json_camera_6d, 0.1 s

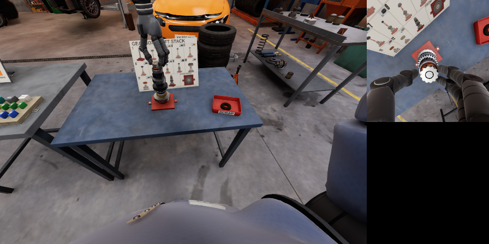R -134 -288 587, 3 65 76, 83 41 -38, 44, tips 0 -34 176, 15 32 178, -15 32 178. Base. Camera 526, 0 -63 -77
{"arm": {"position": [-0.134, -0.288, 0.587], "rotation": [0.561, -0.643, 0.521, 0.827, 0.411, -0.383], "gripper": 0.044, "thumb": [0.000, -0.034, 0.176], "index": [0.015, 0.032, 0.178], "middle": [-0.015, 0.032, 0.178]}, "base": [0.000, 0.000, 0.000]}

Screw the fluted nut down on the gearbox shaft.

{"arm": {"position": [-0.133, -0.287, 0.586], "rotation": [0.115, -0.768, 0.630, 0.993, 0.070, -0.097], "gripper": 0.044, "thumb": [0.000, -0.033, 0.176], "index": [0.015, 0.032, 0.178], "middle": [-0.015, 0.032, 0.178]}, "base": [0.000, 0.000, 0.000]}
